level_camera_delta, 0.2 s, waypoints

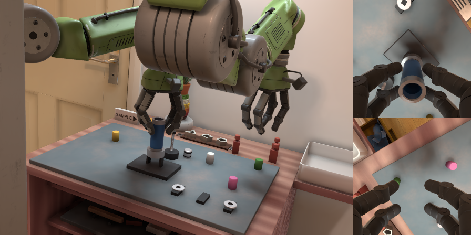R 238 280 873, 0 100 0, -79 0 -62, 33, tips 18 -25 147, 18 25 147, -18 25 147, -18 -25 147. L -12 306 861, 0 100 0, -94 0 -35, 26, tips 18 21 147, 18 -21 147, -18 -21 147, -18 20 147. Base. Camera 429, 3 31 95, 99 -10 0

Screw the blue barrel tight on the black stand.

R500500500500500500499t500500500i500500500m500500500r500500500 L500500500499442499501t500500500i500500500m500500500r500501500 B499500500
